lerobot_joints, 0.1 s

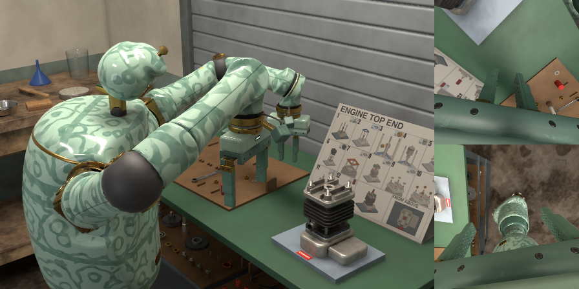R joints 144 49 -99 108 -103 132 -141, 400 -231 345, 0 0 -100, -44 -90 0, 110. L joints 124 52 -105 105 141 -110 -16, 482 262 197, 1 0 -100, -97 22 -1, 27. Torso joints 282. Base. Camera 470 -1203 833, -12 92 -38, 99 12 -3
{"right_j1.pos": 143.7, "right_j2.pos": 49.3, "right_j3.pos": -98.6, "right_j4.pos": 107.8, "right_j5.pos": -103.3, "right_j6.pos": 132.3, "right_j7.pos": -141.4, "right_grip.pos": 100, "left_j1.pos": 124.2, "left_j2.pos": 52.0, "left_j3.pos": -104.7, "left_j4.pos": 105.2, "left_j5.pos": 141.1, "left_j6.pos": -110.2, "left_j7.pos": -16.0, "left_grip.pos": 25, "t1.pos": 282.2, "forward.pos": 0.0, "left.pos": 0.0, "turn_left.pos": 0.0}

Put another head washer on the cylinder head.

{"right_j1.pos": 143.8, "right_j2.pos": 49.3, "right_j3.pos": -98.6, "right_j4.pos": 107.9, "right_j5.pos": -103.3, "right_j6.pos": 132.4, "right_j7.pos": -141.5, "right_grip.pos": 100, "left_j1.pos": 126.3, "left_j2.pos": 62.6, "left_j3.pos": -109.2, "left_j4.pos": 109.1, "left_j5.pos": 138.5, "left_j6.pos": -110.5, "left_j7.pos": -4.4, "left_grip.pos": 25, "t1.pos": 282.2, "forward.pos": 0.1, "left.pos": 0.2, "turn_left.pos": 0.0}
